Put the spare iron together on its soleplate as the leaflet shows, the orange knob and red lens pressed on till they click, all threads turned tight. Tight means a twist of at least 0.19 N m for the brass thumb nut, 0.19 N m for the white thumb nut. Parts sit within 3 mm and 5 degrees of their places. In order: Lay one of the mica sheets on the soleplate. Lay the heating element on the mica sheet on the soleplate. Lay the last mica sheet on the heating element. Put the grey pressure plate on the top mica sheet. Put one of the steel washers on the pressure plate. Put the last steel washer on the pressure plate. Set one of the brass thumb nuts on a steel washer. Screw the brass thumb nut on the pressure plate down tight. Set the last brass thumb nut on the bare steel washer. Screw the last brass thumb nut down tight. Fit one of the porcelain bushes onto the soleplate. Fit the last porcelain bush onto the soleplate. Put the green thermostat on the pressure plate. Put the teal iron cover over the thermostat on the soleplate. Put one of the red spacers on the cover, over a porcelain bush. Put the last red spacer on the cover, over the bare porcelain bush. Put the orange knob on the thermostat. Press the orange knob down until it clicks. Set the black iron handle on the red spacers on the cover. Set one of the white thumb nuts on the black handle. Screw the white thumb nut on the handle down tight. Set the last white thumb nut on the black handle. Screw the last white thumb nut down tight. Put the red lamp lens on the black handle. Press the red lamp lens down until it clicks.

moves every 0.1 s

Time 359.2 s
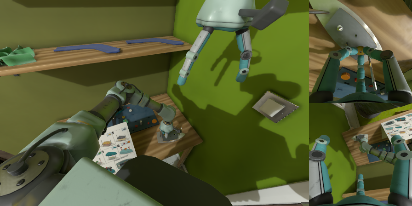C544 R532532312500600500409500542142t500418647i571541647m429541647e558471246 L520674346500600500483500401015t500515647i512491646m486493647e462577343

L499503499500576500500t500501500i504503501m503498499
L500502499501572500500m503498499
L499500498501552500500i505504501
L499497498500524501500m502499500e502495501
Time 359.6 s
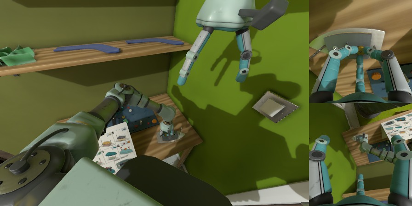C544 R532532312500600500409500542142t500418647i571541647m429541647e557471246 L520674346501600500416501445016t500516647i515494647m488491646e460579343

L499497498500485501500
L501497499500453500500t500499500i496497499m498502501
L501500498500434500500
L501500499500427500500
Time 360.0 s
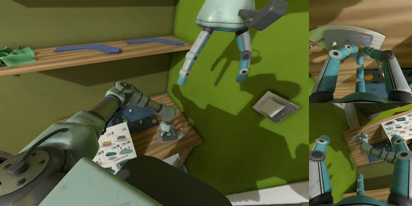C544 R532532312500600500409500542142t500418647i571541647m429541647e557471246 L520674346500600500442500419015t500515647i514493647m487492647e461577343

L500500499500425500500i499499500
L500500499500429500500
L500503498500450500500
L500506498500478500500
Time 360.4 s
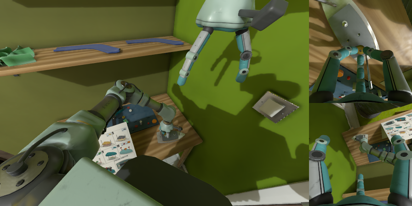C544 R532532312500600500409500542142t500418647i571541647m429541647e557471245 L520674346500600500520500402015t500515647i513492647m487493647e462576343

L500506499500517500500
L500504499500547500500e501502499
L500503499500567500500i500501500m500499500
L500503499500574500500t500501500i501502500m500497500
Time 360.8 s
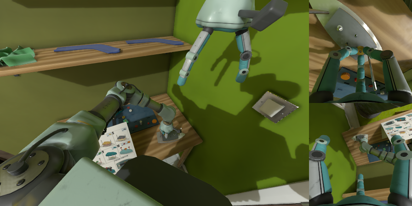C544 R532532312500600500409500542142t500418647i571541647m429541647e558471246 L520675346500600500483500401014t500515647i513491646m486494647e462577343

L500503499500576500500i502503501m500496500
L499502499500572500500m501495500
L499500498500552500500i503503502m501496501
L499497498501524500500i504503501m501500500
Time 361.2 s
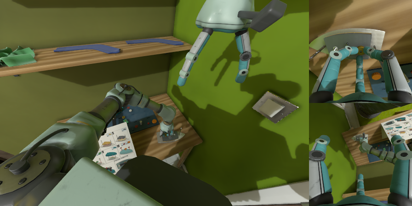C544 R532532312500600500409500542142t500418647i571541647m429541647e558471246 L520675346500600500416500445016t500516647i513492647m487489647e461579342

L499497498501485500500
L500498499500453500500t500499500i499498499m500504500
L500499498500433500500e506491502
L500500498500427501500i498498499
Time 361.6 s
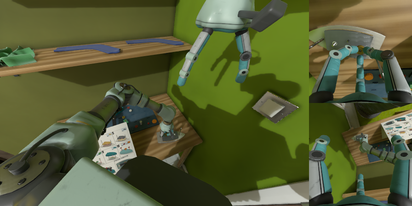C544 R532532312500600500409500542142t500418647i571541647m429541647e558471246 L520674346500600500442500419015t500515647i514493647m487492647e461578343

L501500499500426501500
L501501499500429500500
L500503499500449500500
L500506498500478500500
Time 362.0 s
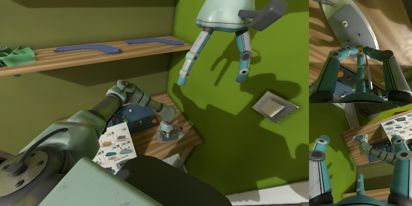C544 R532532312500600500409500542142t500418647i571541647m429541647e557471246 L520674346500600500520500402014t500515647i513492646m487493647e463576343

L500505499500517500500
L500504499500548500500
L500503499500567500500i501500501m500499499
L500503499500574500500m500497499
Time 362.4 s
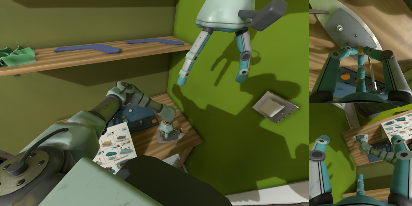C544 R532532312500600500409500542142t500418647i571541647m429541647e558471246 L520675346500600500483500402014t500515647i513492646m486494647e462578343

L500503499500576500500t500501500i502501502m501496499e498504499
L499503499500572500500i504502502m501495500
L499503498500552500500i506502503m500498501
Li507502503m500501501
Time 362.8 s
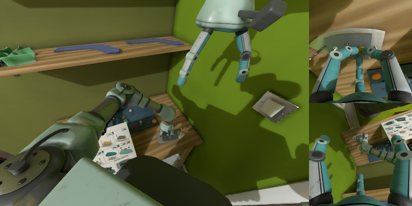C544 R532532312500600500409500542142t500418647i571541647m429541647e557471246 L521675346500600500416500445016t500516647i512493647m487489646e461579343

hold
Lt500499500i502499500m500503500
Li502498499
L499503498i503497499
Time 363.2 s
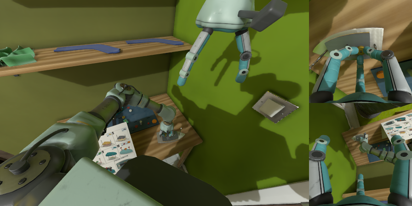C544 R532532312500600500409500542142t500418647i571541647m429541647e558471246 L521675346500600500412500452015t500516647i512493646m487491647e461579343

L499499499t500499500i504497500
L499496499500497500500i502499501m500502500
L499496498500476500500i500501501m499503500
L500498498500452500500i498502501m500501500
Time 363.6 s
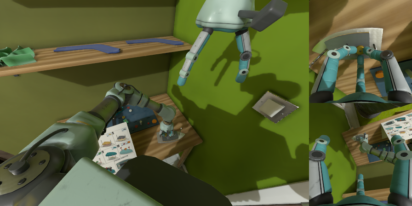C544 R532532312500600500409500542142t500418647i571541647m429541647e558471246 L520674346500600500416500446016t500515647i515491647m486493647e461578343

L500500498500433501500
L501500499500427500500t500501500m500499500
L501500499500425500500m500499500e507490502
L500501499500429500500
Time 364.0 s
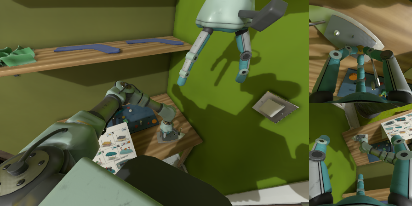C544 R532532312500600500409500542142t500418647i571541647m429541647e557471246 L520674346500600500483500402015t500515647i514492647m486493647e462577343

L500503499500450500500
L500505499500478500500
L500505499500517500500
L500504498500548500500
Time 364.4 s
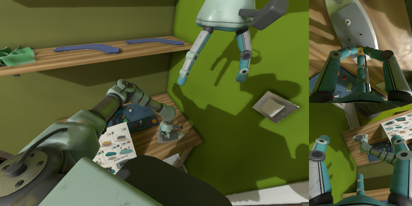C544 R532532312500600500409500542142t500418647i571541647m429541647e557471245 L520674346500600500520500402015t500516647i513492647m486493647e463576343

L500502498500567500500
L500502498500574500500t500499500i501502499m501499500
L499502498500576500500i502503499m502498500
L499502499501572500500i502504499
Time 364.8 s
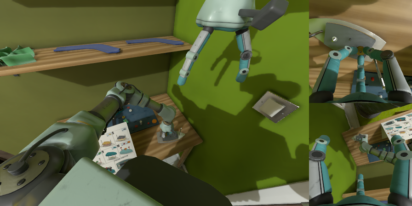C544 R532532312500600500409500542142t500418647i571541647m429541647e558471246 L520674346500600500442500419015t500515647i513492646m486493647e462578343

L499499499501551500500i502503500m503497500
L500497499500523500500
L500496498500484500500
L501498499500454500500t500501500i498497501m498502500e506490502
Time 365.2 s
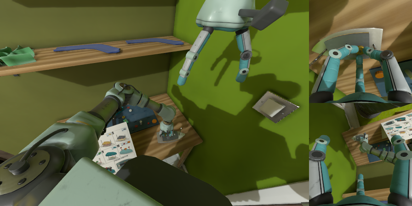C544 R532532312500600500409500542142t500418647i571541647m429541647e558471246 L520674346500600500416500446015t500515647i515495646m489490647e460578343

L500499498500434500500
L501500499500427500500i498498500
L500500499500425500500
L500501499500429500500
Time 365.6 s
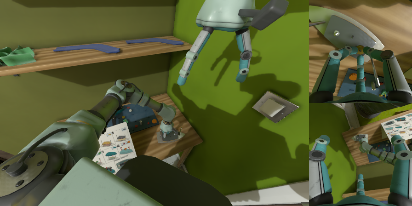C544 R532532312500600500409500542142t500418647i571541647m429541647e557471246 L520673346500600500482500402015t500516647i513492647m486492647e462576343

L500503499500450500500
L500506499500478500500
L500506498500517500500
L500504498500547500500
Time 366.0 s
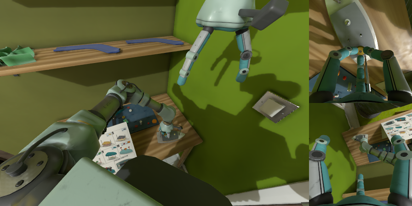C544 R532532312500600500409500542142t500418647i571541647m429541647e557471245 L520674346500600500520500402015t500516647i512492646m486492647e463576343

L500502498500567500500i501500501m501500500
L500502499500574501500t500499500i503502501
L500502499500576500500i504503502m503499500
L499502498500572500500i505504502
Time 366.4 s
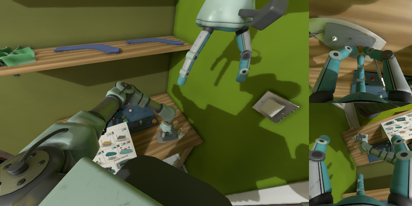C544 R532532312500600500409500542142t500418647i571541647m429541647e558471246 L521674346500600500442500419015t500515646i514492647m486493647e462578343

L499499499500552500500i504503501m503499499e499499500
L500497498500524500500t500500501i501502500
L500497498500485500500
L500498498500453500500t500501500i496497498m498501500
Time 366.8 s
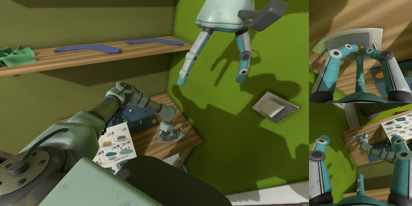C544 R532532312500600500409500542142t500418647i571541647m429541647e558471246 L520674346500600500416500446015t500515647i517495648m489492646e461578343

L500499499500433500500i496497499
L501499499500427501500
L500500499500425501500
L500501499500429501500
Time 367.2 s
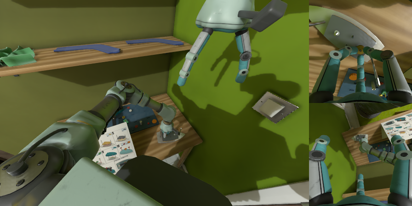C544 R532532312500600500409500542142t500418647i571541647m429541647e558471246 L520674346500600500482500402015t500516647i513492647m487493646e462576343

L500504499500449500500
L501506498500478500500
L500506498500517500500
L500503498501548500500e501501500
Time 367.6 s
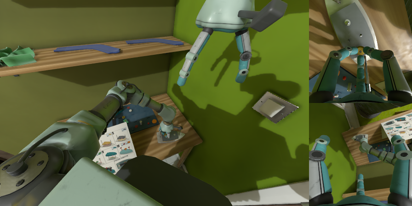C544 R532532312500600500409500542142t500418647i571541647m429541647e558471246 L520675346500600500520500402015t500516647i512492647m486493646e463577343

L499503499500567500500i502501500
L500503498500574500500t500499500i503503500m501498501
L500502498500576500500i505505500
L500502498500572500500i506505501m501497502
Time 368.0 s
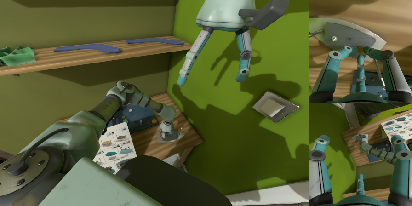C544 R532532312500600500409500542142t500418647i571541647m429541647e557471246 L520674346500600500442500418015t500515647i514493646m486493647e462577343

L499500499500552500500t500499499i505504501m501497501
L500497499500524500500i499499500m501496501
L500497499500485500500i497497500m501496500
L501498498500453500500t500501500i496497499m500499499
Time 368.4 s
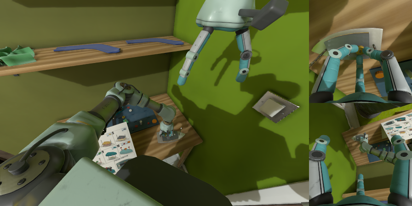C544 R532532312500600500409500542142t500418647i571541647m429541647e558471246 L520674346500600500416500446016t500514646i516494647m488489648e461578343

L500499498500433500500t500501501i497498500m499502499e505492501
L501500498500427500500
L500500499500426500500m499502500
L500501499500429500500
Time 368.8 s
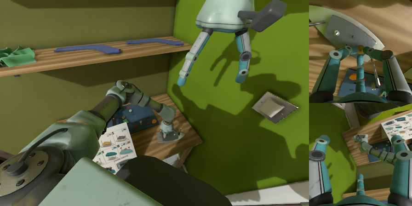C544 R532532312500600500409500542142t500418647i571541647m429541647e558471246 L520674346500600500482500402015t500515647i513492647m487491647e462576343

L500503499500450500500
L500505499500478500500
L500506499500517500500
L500504498500547500500
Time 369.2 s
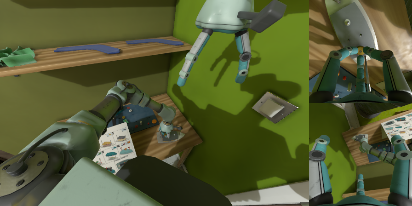C544 R532532312500600500409500542142t500418647i571541647m429541647e558471246 L520675346500600500519500402015t500515647i512492647m486492647e463577343

L500503498500567500500i501500500e499505499
L499503498500574500500t500500499i503501500m501500500
L499503499500576500500i504502500
L499502499500572500500i505503501m502499500
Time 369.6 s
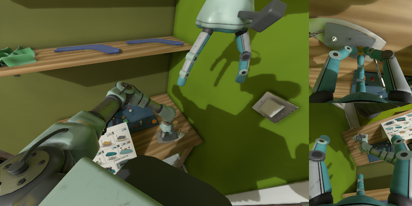C544 R532532312500600500409500542142t500418647i571541647m429541647e558471246 L520675346500600500442500418015t500515646i513492646m486493647e462578343

L500499499500552500500i505504502
L500497498500523500500i502503502m502498500
L500496498500484500500
L500498498501453500500t500500501i496497499m499501500e505491502
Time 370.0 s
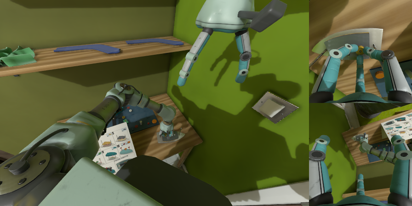C544 R532532312500600500409500542142t500418647i571541647m429541647e558471246 L520674346500600500416500446016t500515646i517495648m488491647e461579343

L500499499500434500500
L501500499500427500500
L500500499500425500500
L501501498500429501500
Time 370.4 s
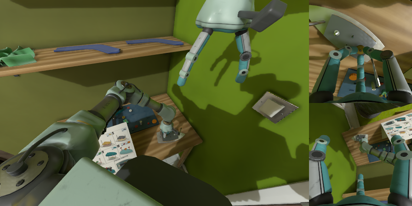C544 R532532312500600500409500542142t500418647i571541647m429541647e558471246 L520674346500600500482500402015t500515647i514492647m487493647e462576343

L500503498500450500500
L500505499500478500500
L500505499500517500500
L500504499500547500500
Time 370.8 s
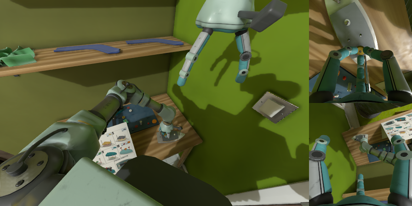C544 R532532312500600500409500542142t500418647i571541647m429541647e557471246 L520675346500600500520500402015t500515647i513492647m487493647e463576343

L500503499500567500500m500499500e498505499
L500502499500574500500i501502500m501498500
L500502499500576500500t500500499i501503500m501497500
L500502499500572500500i502504500m501496500
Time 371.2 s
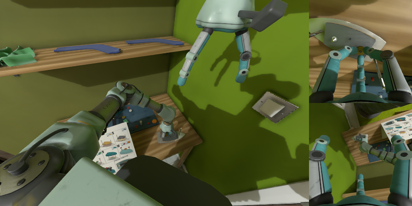C544 R532532312500600500409500542142t500418647i571541647m429541647e558471246 L521675346500600500442500418015t500516647i513492647m486493647e462578343

L499502499500552500500m502496500
Lt500499500
hold
hold
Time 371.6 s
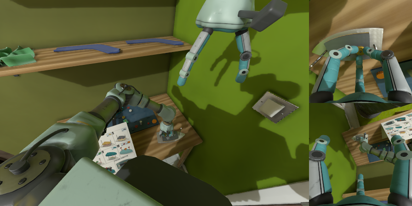C544 R532532312500600500409500542142t500418647i571541647m429541647e557471246 L520675346500600500412500452015t500515646i515494647m488489647e461579342

hold
L500499499
L500497499501496500500
L500496499501476500500e503491502
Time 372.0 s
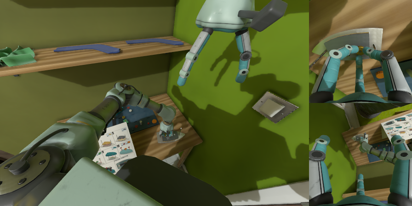C544 R532532312500600500409500542142t500418647i571541647m429541647e558471246 L520674346500600500413500450015t500515646i515495647m488489647e461579343

L500497499500452500500t500501500i498497500m499504500e504491502
L501499498500433500500i498497500
L501500498500427500500
L501501498500425500500
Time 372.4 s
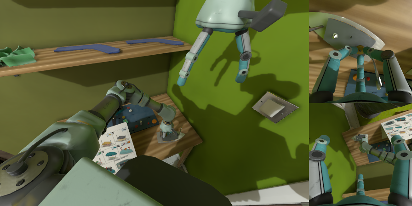C544 R532532312500600500409500542142t500418647i571541647m429541647e558471246 L520674346500600500471500404015t500516646i513492647m487492647e462576343

L501501499500429500500
L500503499500450500500
L500505499500478500500
L500505498500517500500
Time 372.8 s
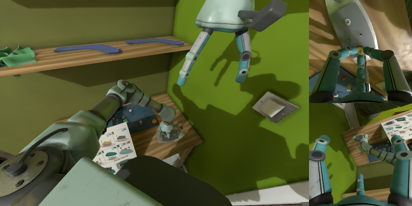C544 R532532312500600500409500542142t500418647i571541647m429541647e557471246 L520675346500600500524500403015t500516646i513492646m487493647e463576343

L500503498500547500500e501501500
L500503498500567500500m500499500
L500503499500574500500i502503501
L500502498500576500500i503504501m501497500
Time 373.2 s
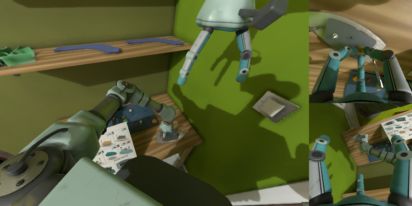C544 R532532312500600500409500542142t500418647i571541647m429541647e558471246 L520674346500600500452500412015t500516646i512491646m486493646e463576343

L499502498500572500500t500500501i505505501
L499500498500552500500t500499501i506506501
L499497499500524501500i505504501m500501500
L500496499500485500500t500499501i501500501
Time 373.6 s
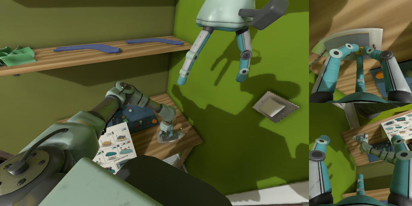C544 R532532312500600500409500542142t500418647i571541647m429541647e558471246 L520674346500600500414500450017t500515647i518497647m487491647e461578343

L501497499500453500500i497497500m500502500
L500499498500433500500t500500499i496496499
L500500498500427501500e507491501
L500501498500425501500t500501499
